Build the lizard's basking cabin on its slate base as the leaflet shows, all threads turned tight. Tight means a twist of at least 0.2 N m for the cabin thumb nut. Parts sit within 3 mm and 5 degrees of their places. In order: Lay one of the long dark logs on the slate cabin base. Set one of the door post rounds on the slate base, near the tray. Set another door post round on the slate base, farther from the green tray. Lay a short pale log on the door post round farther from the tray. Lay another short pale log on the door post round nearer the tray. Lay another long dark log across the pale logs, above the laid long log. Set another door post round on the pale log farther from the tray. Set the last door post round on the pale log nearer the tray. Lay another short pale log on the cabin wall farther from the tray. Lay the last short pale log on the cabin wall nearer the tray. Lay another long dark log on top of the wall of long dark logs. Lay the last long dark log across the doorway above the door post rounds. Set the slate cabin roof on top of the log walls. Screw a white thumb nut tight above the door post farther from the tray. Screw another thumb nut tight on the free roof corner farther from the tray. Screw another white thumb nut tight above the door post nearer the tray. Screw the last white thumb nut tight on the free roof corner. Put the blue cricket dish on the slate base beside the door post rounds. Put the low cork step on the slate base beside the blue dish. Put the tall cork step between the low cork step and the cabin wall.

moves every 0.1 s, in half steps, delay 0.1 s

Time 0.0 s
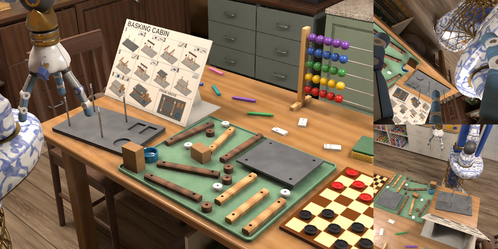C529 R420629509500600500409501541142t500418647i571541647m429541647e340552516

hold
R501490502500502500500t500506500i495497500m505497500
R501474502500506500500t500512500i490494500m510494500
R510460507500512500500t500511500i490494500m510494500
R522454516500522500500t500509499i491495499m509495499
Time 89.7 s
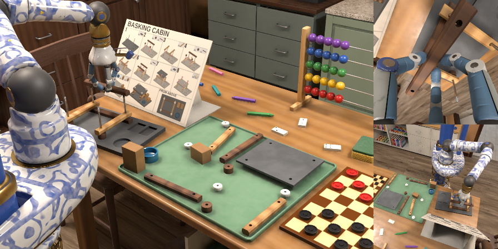C529 R424679640499600503443501418023t500475646i514509645m486509646e359599593

R499508498
R500510500
R500508500
R500504500
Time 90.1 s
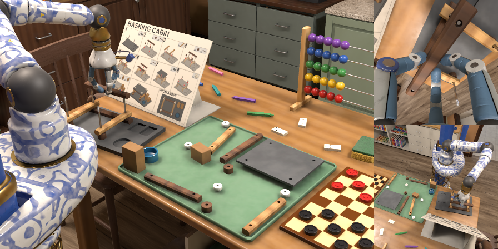C529 R424681640498600504443502418023t500475646i514509645m486509646e359600593

Rt500507498i496497498m504497498
hold
hold
R502522499e499516506
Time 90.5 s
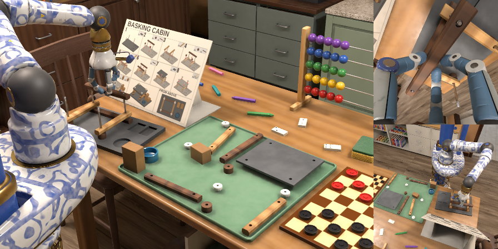C529 R424682640498600504443502418022t500475647i513509645m486509645e359600594

R502544499e500528510
R500554500e500530510
R500550500e499528508
R500540500i498495498m502496498
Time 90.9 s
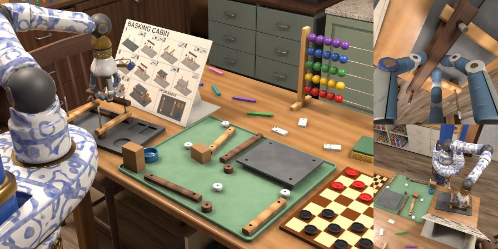C529 R424689640498600504443502418022t500476647i512510645m487510645e359604595

R500526500t500505498i498496498m502497498
R499512498t500502500i499499500m500499500
Rt500499500i500501500m499500500
R500500500t500499500i501501500m499501500
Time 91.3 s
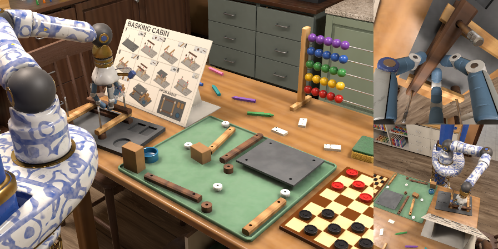C529 R424696640498600504443502418022t500475647i512510645m487510645e360608596

Rt500498499i502501500m498501500
Rt500498499i503501500m497501500
Rt500495500i508503501m493503501
Ri510504501m491504501
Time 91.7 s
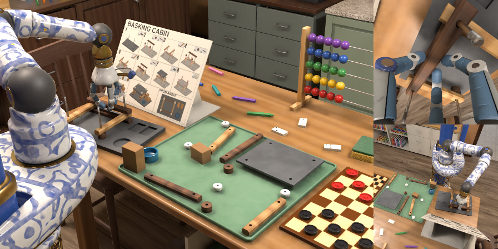C529 R424696640498600504443502418027t500473646i514511645m485511645e360608596

Rt500498500i509503501m492503501
hold
Rt500501500i503501500m497501500
hold
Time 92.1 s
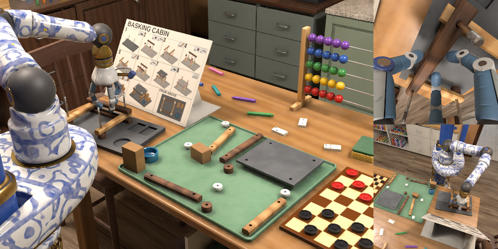C529 R424696640498600504443502418042t500469646i524514646m476514646e360608596

hold
R500484500i501500500
R502464499t500503500i498499500m501499500
R505444496t500503499i497498499m503498499
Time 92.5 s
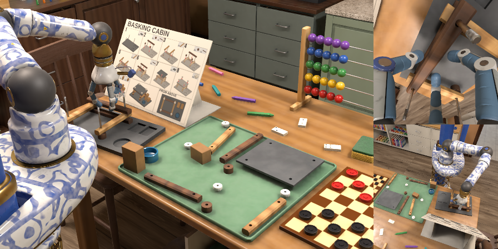C529 R424694640498600504443502418043t500470647i525515646m475515646e359607596

R508430491t500506498i493496498m507496498e502464489
R527424475499498498500t500501500i501500500m499500500e508462491
R546428458497496500500t500502500i498498500m502499500e519460496
R566448444t500497501i502501501m498501501e532466503
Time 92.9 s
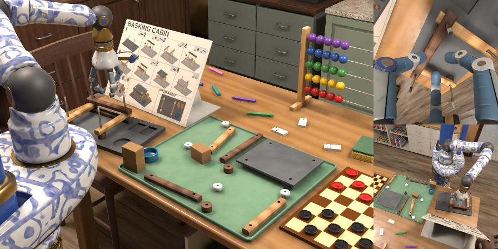C529 R427679637499600504444503417035t500474646i522513645m478513645e360599594

R576470434498496501500t500501500i497498500m503498500e542474509
R582490429t500499501i502501501m499501501e549482516
R584498428499496498500e553486518
R584504428499496498500e559488519
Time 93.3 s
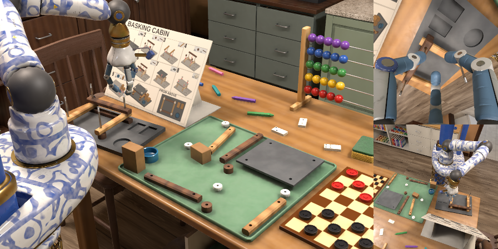C529 R444674623498600503446502416035t500474646i522512646m478513646e368593595

R579504429497496500500i501501500e561492519
R581504428497496500500e569496519
R581504428498496497500e571496515
R582504429498494497500e578496512
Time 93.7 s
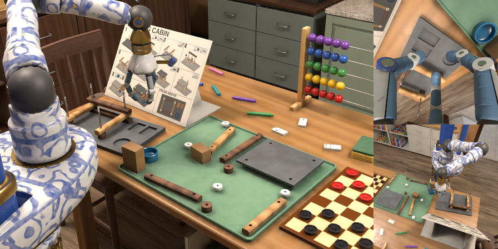C529 R461675608498600502448501414038t500473647i523514646m477514646e382591599

R582502429499494498500e582498509
R581502428499496498500e585502507
R581502428499496498500e587502503
R581504428499496498500e590504498
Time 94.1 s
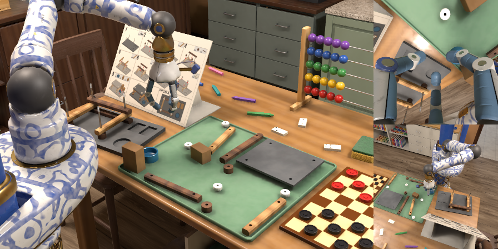C529 R478675593499600502452501412038t500473647i523514646m477514646e399590601

R581504428499496498500e591506492
R584504428499496498500e590508488
R582504429498496497500
R581506428498496497500
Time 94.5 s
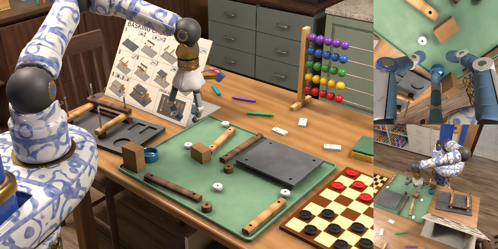C529 R495676578499600501454500411038t500473647i523514646m477514646e419591600

R581508428499496498500
R578518430499496498500e589524469
R574532435499496498500e583536471
R556548451
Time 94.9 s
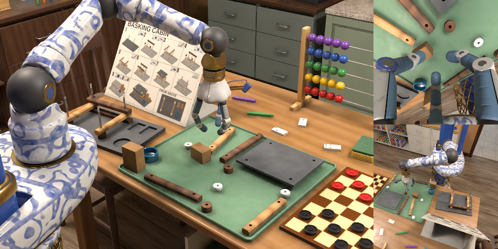C529 R512679563499600500457499410038t500473647i523514646m477514646e438595594

R541558465500498497500
R521554482
R508542494500498497500
R502524499
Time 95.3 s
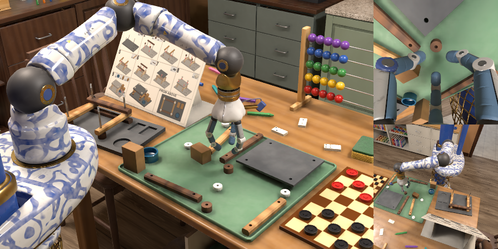C529 R520690556499600500459499409038t500473647i524514646m477514646e450602589

hold
hold
hold
hold
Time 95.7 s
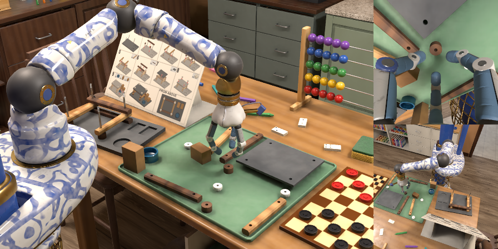C529 R520692556500600500459500409038t500473647i524514646m477514646e451603589

R500520500
R500542500e508528504
R500554500
R498554501
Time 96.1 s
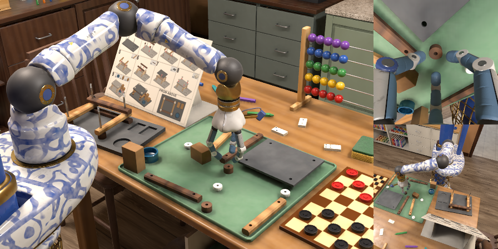C529 R520698556500600500459500409038t500473647i524514646m477514646e451606590

R500542500
R500528500
R500512500
hold
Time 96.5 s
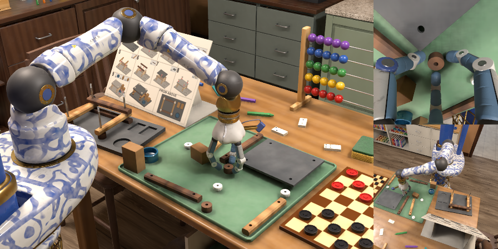C529 R520706556500600500459500409038t500473647i524514646m477514646e453610590

hold
Rt500503500i498499500m502498500
Rt500506500i496498500m504497500
hold
Rt500506500i496498500m504498500
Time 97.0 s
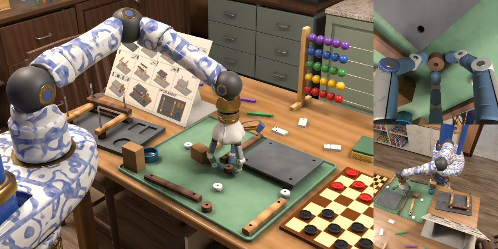C529 R520706556500600500459500409031t500477647i521512646m479512647e453611590

Rt500506500i496498500m504498500
Rt500506500i496498500m504498500
Rt500501500i500499500m501500500
Rt500504498i496497498m505497498
